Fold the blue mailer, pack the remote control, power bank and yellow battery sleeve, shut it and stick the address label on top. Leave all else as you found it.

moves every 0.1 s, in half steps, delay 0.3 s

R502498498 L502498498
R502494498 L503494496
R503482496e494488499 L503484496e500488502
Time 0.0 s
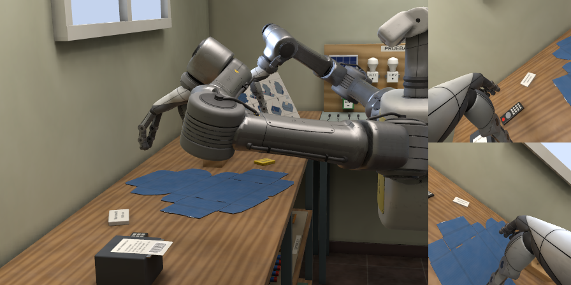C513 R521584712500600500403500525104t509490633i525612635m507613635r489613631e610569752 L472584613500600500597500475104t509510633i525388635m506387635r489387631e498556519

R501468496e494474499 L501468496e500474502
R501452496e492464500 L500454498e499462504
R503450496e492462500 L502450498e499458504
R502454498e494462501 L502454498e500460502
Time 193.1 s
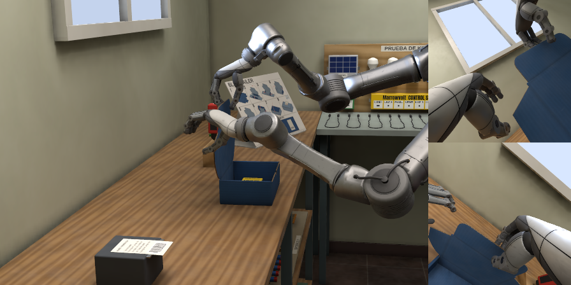C513 R507577719491600502402491519017t516534634i525567635m506568635r489566631e596576759 L487595674436564542554577465054t513484634i525414636m507414635r489413631e599611594

R504498503500500502500t501503500i500495500m500495500r500494500
R512500500503500515500t501503500i500495500m500495500r500495500
R521502498506500530500t500503500i500495500m500495500
R527502497507500538500t500503500i500495500m500495500
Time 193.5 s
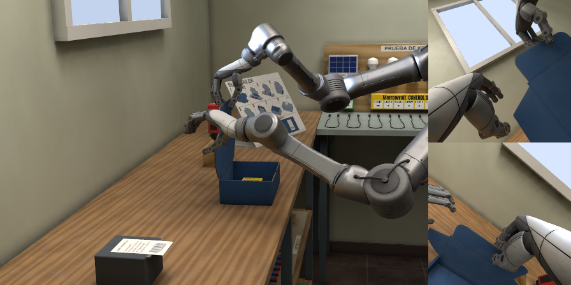C513 R507577719491600502402491519009t516537634i525562635m507563635r489559632e596576759 L487595674436564542554577465054t513484634i525414636m507414635r489413631e599611594

R529504498507500538500t500504499i500498499m500499500r500497499
R527508497507500538500t501516494i498492496m500497498r500495498e530548532
R527510497507500538500t503528488i497486493m499494496r500494497
R527512497507500538500t503530485i497484492m499492495r500493497
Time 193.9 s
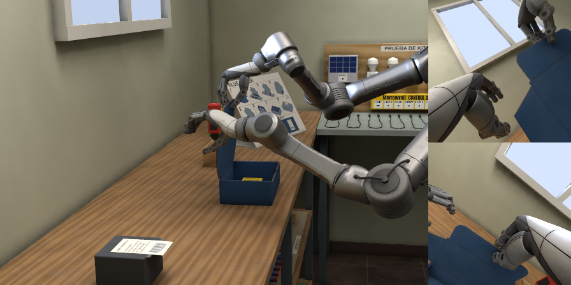C513 R510577718471596506406471519001t517539634i525557636m507557635r489557632e600584762 L487595674436564542554577465054t513484634i525414636m507414635r489413631e599611594

R527516497507500538500t503530486i497483492m499491495
R525520497507500538500t503529486
R525526497507502538500t503529487r501492496
R525534497507502538500t502528487i502481491r501491496e543546521
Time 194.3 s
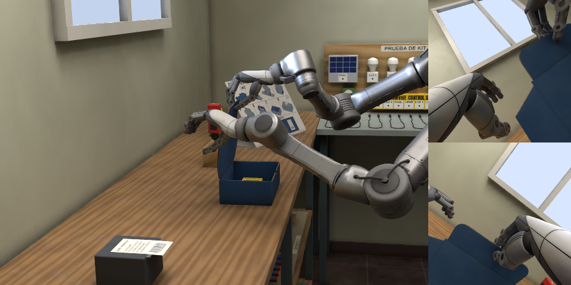C513 R514579718447584511417446517000t517542633i528555635m506557634r488557632e606594769 L487594674436564542554577465054t513484634i525414636m507414635r489413631e598611594

R523542498507500538500t502527487
R518552500507500536500t503528487i502482492m500491496r500492497
R512562500507502536500t503527487
R506568499507502536500t503527487
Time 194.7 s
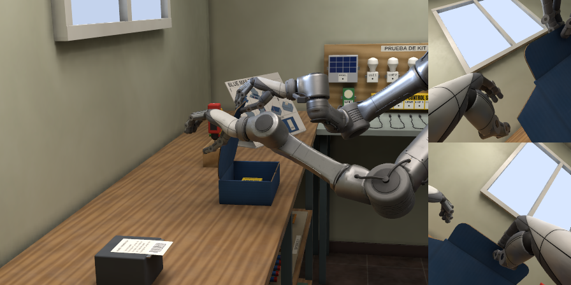C513 R518580717429569514433427514000t518544633i519557635m506558635r489558633e614603773 L488594674436564542554577465054t513484634i525414636m507414635r489413631e598611594

R502562498506500534500t502522490i493486493m499493497r500495498
R502542500504498521500t501509496i495495498m500499499r500499500
R500524500502498509500t501503499i499501500m500501500r500502500
Rt500502499i500501500r500502500
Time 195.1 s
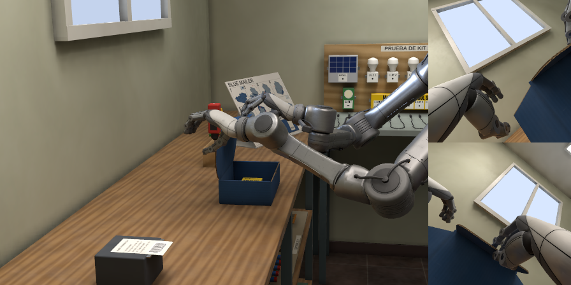C513 R521590716412543519457410509000t517542634i530556635m507557634r488556632e623612775 L487595674436564542554577465054t513484634i525414636m507414635r489413631e598611594

Ri500501500m500501500r500502500
Rt500502499i499500500r500502500
Rt500500499i500502500m500502500r500503500
Rt499494500i500508500m500506500r500509500
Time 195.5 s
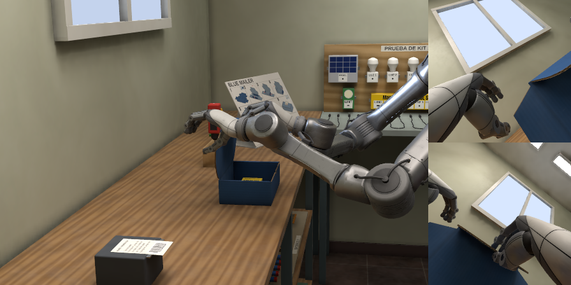C513 R521593716409536518465407507004t517540634i529559636m507560635r488559632e626614776 L487595674436564542554577465054t513484634i525414636m507414635r489413631e598611594

Rt498488500i499513499m500511500r501513499
Rt498486501i497516498m500513499r501511499
Rt498487501i497515498m499515499r500509499
Rt498489501i496516498m499516499r500509500
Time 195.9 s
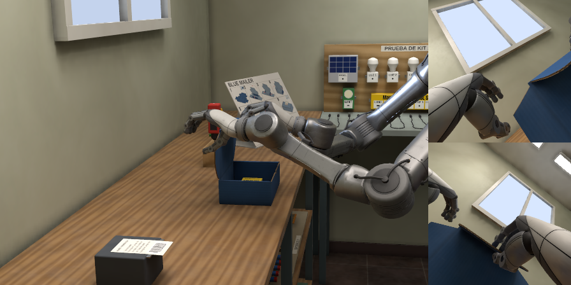C513 R521593716409537518464407507012t517538633i529566636m507566635r488565632e626614776 L487594674436564542554577465054t513484634i525414636m507414635r489413631e598611594

Rt498489500i498509500m499515499r500512499
Rt499491500i500504502m500507501r500510499
Rt499495500m501500501r500509499
Rm501497501
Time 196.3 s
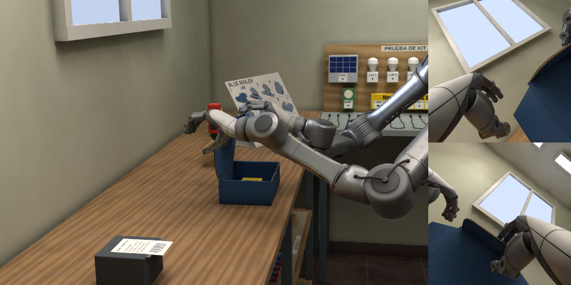C513 R521593716409537518464407507043t514523634i525583634m506582634r489579632e626614776 L487595674436564542554577465054t513484634i525414636m507414635r489413631e598611594

Ri500497500r500502500
Rm500497501r500497501
Rr500496501
Ri500497500
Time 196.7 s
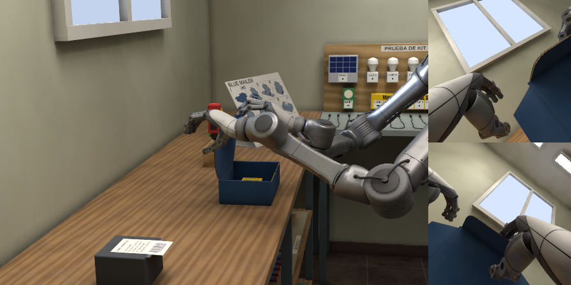C513 R521593716409537518464407507057t513515634i525589636m507589635r489591631e626614776 L487595674436564542554577465054t513484634i525414636m507414635r489413631e598611594

hold
Rm500498499
hold
R506498501498500498500m500498499
R531494498497500493500e507504504 L505498503
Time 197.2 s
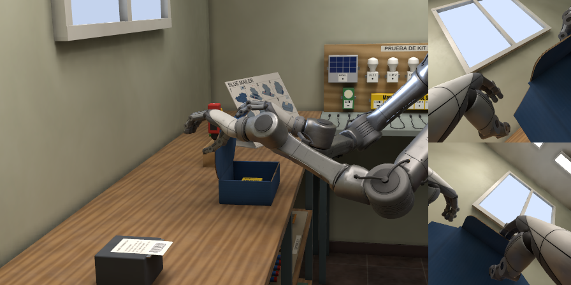C513 R521593716409537518464407507056t513515634i525587636m507587636r489588632e626614776 L487595674436564542554577465054t513484634i525414636m507414635r489413631e598611594

R555488499498500489500t500501500m500499500r500499500e516510511 L507498505
R558490528498498489500e531506539 L507496505
R544496564500494492500e544496568
R532504594501492494500m500499500e557484595
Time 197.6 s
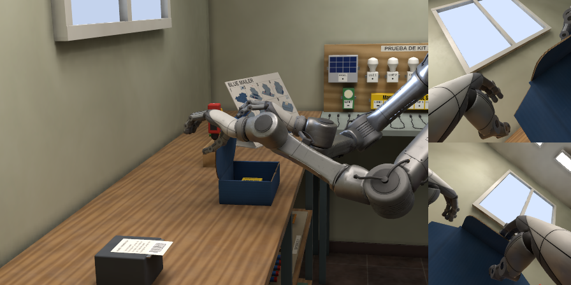C513 R521593716409538518463408508055t513515634i525586636m507586635r489588632e627615776 L487595674436564542554577465054t513484634i525414636m507414635r489413631e598611594

R523508609501490496500e563474602
R512506606501490496500e560466598
R499506600501488496500e552458588
R475502595500484492500e536444578
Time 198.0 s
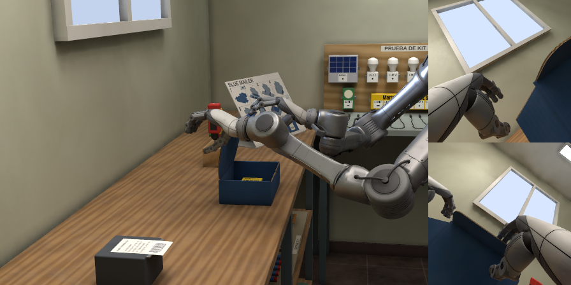C513 R532593723412544515456410507054t513516634i525586636m507586635r489587632e635614788 L488594675436564542554577465054t513484634i525414636m507414635r489413631e599611595

R447500592501478486500i499498499e517432569
R423496579501476484500i499500500e492426551
R410496564500474482500i500501500e469430531
R399494547498474479500e447434510
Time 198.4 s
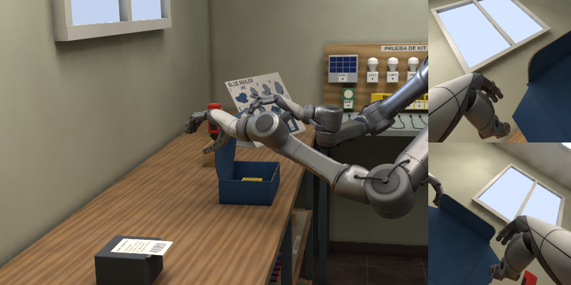C513 R533595744412547508453412502054t513516634i525586636m507585635r489587632e646606807 L488594675436564542554577465054t513484634i525414636m507414635r489413631e599612595

R399492535498476479500
R433492517499484485500
R475492505
hold
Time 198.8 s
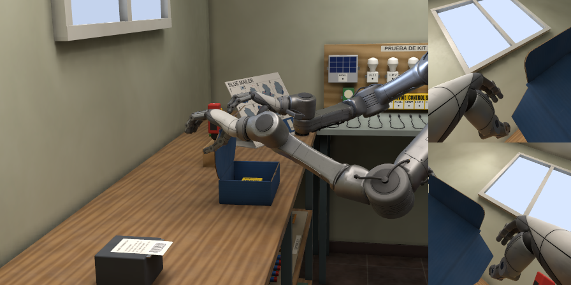C513 R514595760420559491441419492054t513516634i525585635m507585635r489587632e642591815 L488594675436564542554577465054t513484634i525414636m507414635r489413631e599612595

hold
hold
hold
R501498496 L500500498
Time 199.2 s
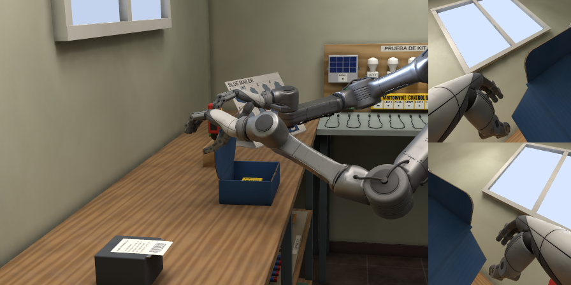C513 R505594762425564485437423488054t513516634i525586635m507585635r489587632e636586814 L488594675436564542554577465054t513484634i525414636m507414635r489413631e599612595

R501498496
hold
hold
L502498498
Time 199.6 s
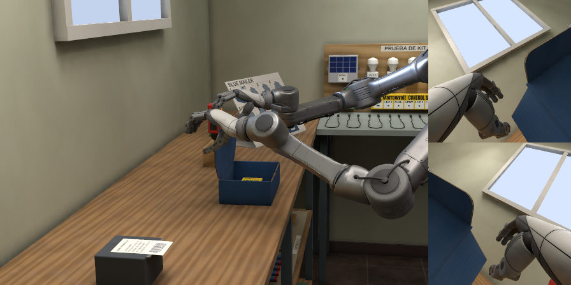C513 R505595762425564486437423489054t513516634i525586635m507585635r489587632e636586814 L488595675436564542554577465054t513484634i525414636m507414635r489413631e599612595

hold
R504498491 L507498505500502500500
R509496477 L513498517
R514496470 L520498522
R519496475500502500500 L523498517
R520498482 L524496511
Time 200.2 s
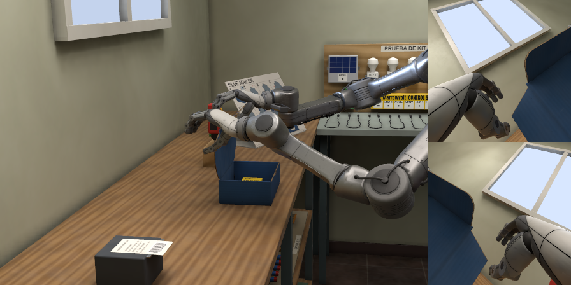C513 R505595762425564486437423489054t513516634i525586635m507585635r489587632e636586814 L488595675436564542554577465054t513484634i525414636m507414635r489413631e599612594

R522498484 L526496505
R522498482 L527498505
R525498478 L529498508t500497500
R525498476t501504500e504498503 L531498510t501495500
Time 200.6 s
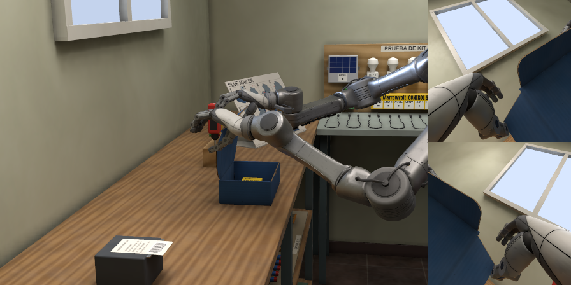C513 R508594757425564486437423489055t513515634i525586635m507585635r489587632e636585814 L492595679436564542554576464055t513485634i525414636m507414635r489413631e600614596

R525500476t501506500 L533498511
R524498472 L532498514502500500500t501494500
R519496467t501505499 L529496520
R512492462500498500500t501504499 L527492528502502500500t501495500
